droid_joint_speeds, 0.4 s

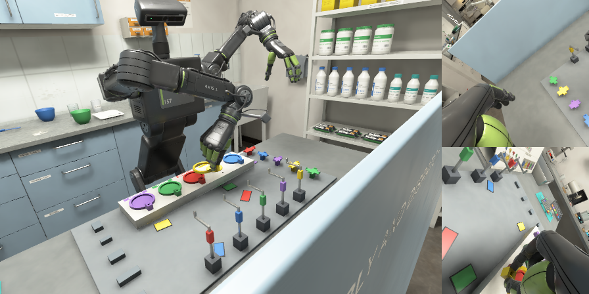R joints 103 10 -114 88 93 -108 139, 450 -108 89, -25 -10 -96, 33 -94 1, 3, tips 15 33 124, 16 57 125, 6 45 63, -10 43 56, -22 42 51. L joints -7 129 28 123 103 -58 53, 414 259 300, 0 0 -100, -100 0 0, 96, tips 15 12 123, 21 -106 124, 4 -106 125, -13 -107 122, -28 -104 102. Torso joints 436. Base. Camera 961 -511 423, -70 59 -39, 66 75 -6

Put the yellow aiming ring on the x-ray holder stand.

[-0.07, -0.32, -0.10, -0.42, 0.56, -0.01, 0.62, 1.00, 0.000, 0.000, 0.000, 0.000, 0.000, 0.000, 0.000, 0.000, 0.000, 0.000, 0.000, 0.000, 0.000, 0.000, 0.000, 0.00, 0.01, 0.00, 0.00, 0.00, 0.00, 0.00, 0.00, 0.000, 0.000, 0.000, 0.000, 0.000, 0.000, 0.000, 0.000, 0.000, 0.000, 0.000, 0.000, 0.000, 0.000, 0.000, 0.000, 0.000, 0.000, 0.000]
